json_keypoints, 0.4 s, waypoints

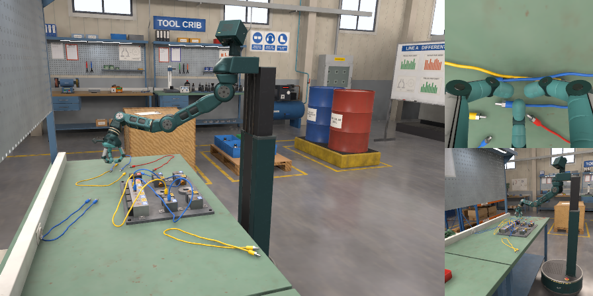R 646 -176 887, 1 0 -100, -74 -68 -1, 17, tips 0 -17 136, 15 8 136, -14 8 136. Base. Camera 683 1664 1414, -33 -91 -24, -94 33 2
{"arm": {"points": [644.1, -175.4, 1006.6, 659.3, -163.4, 886.8, 632.4, -188.2, 886.4], "thumb": [0.0, -16.7, 136.2], "index": [14.7, 8.5, 136.1], "middle": [-14.1, 8.1, 136.5]}, "base": [0.0, 0.0, 0.000]}

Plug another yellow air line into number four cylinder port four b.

{"arm": {"points": [650.4, -189.0, 970.1, 665.3, -176.9, 850.3, 639.0, -201.9, 850.0], "thumb": [0.0, -16.7, 136.0], "index": [14.6, 8.0, 135.9], "middle": [-13.8, 8.1, 136.3]}}
